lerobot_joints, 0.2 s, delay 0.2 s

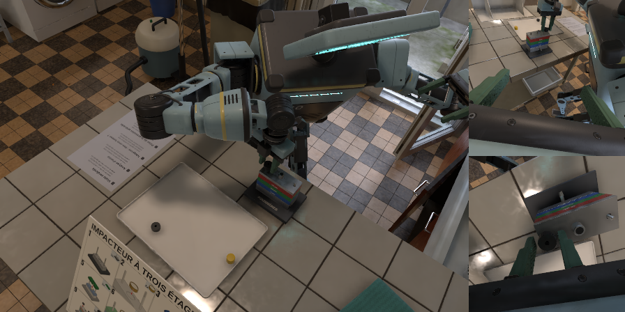R joints 136 50 -84 132 -69 96 -41, 357 -187 131, 1 1 -100, 83 56 1, 34. L joints 60 64 19 123 -40 92 -25, 316 283 287, 5 -89 -45, -100 -4 -3, 110. Torso joints 390. Base. Camera 949 -439 950, -60 15 -78, 16 98 6
{"right_j1.pos": 135.5, "right_j2.pos": 49.8, "right_j3.pos": -84.4, "right_j4.pos": 131.6, "right_j5.pos": -69.4, "right_j6.pos": 96.0, "right_j7.pos": -40.9, "right_grip.pos": 31, "left_j1.pos": 60.2, "left_j2.pos": 64.1, "left_j3.pos": 19.5, "left_j4.pos": 122.8, "left_j5.pos": -40.1, "left_j6.pos": 91.6, "left_j7.pos": -25.3, "left_grip.pos": 100, "t1.pos": 389.9, "forward.pos": 0.0, "left.pos": 0.0, "turn_left.pos": 0.0}

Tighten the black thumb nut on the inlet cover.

{"right_j1.pos": 130.5, "right_j2.pos": 49.5, "right_j3.pos": -79.1, "right_j4.pos": 131.6, "right_j5.pos": -70.5, "right_j6.pos": 99.1, "right_j7.pos": -91.6, "right_grip.pos": 31, "left_j1.pos": 60.0, "left_j2.pos": 63.9, "left_j3.pos": 19.6, "left_j4.pos": 122.8, "left_j5.pos": -40.2, "left_j6.pos": 91.7, "left_j7.pos": -25.3, "left_grip.pos": 100, "t1.pos": 390.6, "forward.pos": 0.0, "left.pos": 0.2, "turn_left.pos": 0.0}
